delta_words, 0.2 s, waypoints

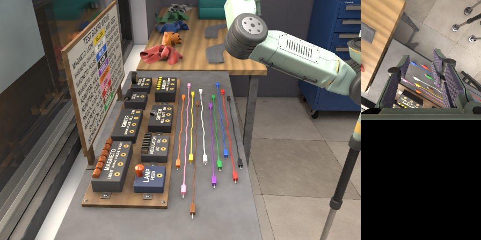R 252 327 1213, 13 98 18, 47 10 -88, 44. Base. Camera 594, -1 52 85, 100 2 0

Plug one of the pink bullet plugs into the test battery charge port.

R left 41 down 17 away 1 tipaway 2 ccw 8 tipright 2 close 26 B500500500
